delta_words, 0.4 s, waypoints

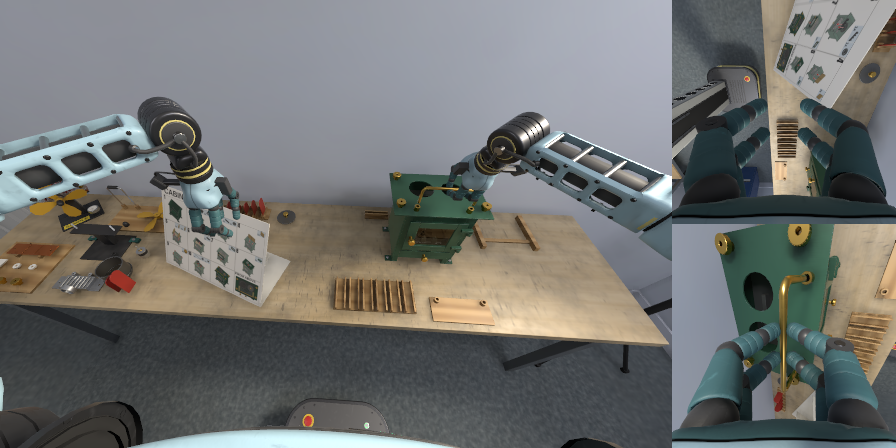R 319 426 476, 2 91 42, -6 42 -90, 3, tips 19 -10 131, 19 10 131, -19 9 131, -19 -10 131. L -245 402 340, 0 100 0, 6 0 100, 33, tips 19 24 131, 19 -25 131, -19 -24 131, -19 25 131. Base. Camera 786, 0 77 64, 100 0 0

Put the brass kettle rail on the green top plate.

R down 11 near 3 tipaway 1 ccw 1 close 3t500506497i500491496m500489495r500510496 L near 1 tipaway 0 open 1t500500499i500499500m500500500r500500500 B501499500
